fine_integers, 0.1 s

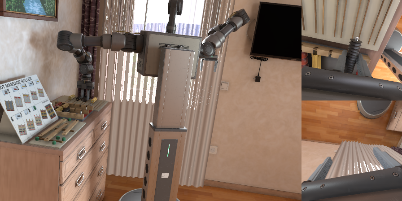R 344 -450 348, 0 0 -100, 0 100 0, 110. L 298 489 86, 1 0 -100, -36 -93 0, 27. Base. Camera -1693 612 601, 93 -28 -24, -26 -96 11
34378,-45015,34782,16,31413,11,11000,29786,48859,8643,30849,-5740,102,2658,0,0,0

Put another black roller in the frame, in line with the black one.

34431,-45107,34729,18,31414,11,11000,26832,53850,8629,30874,-5736,92,40,7,1,-2
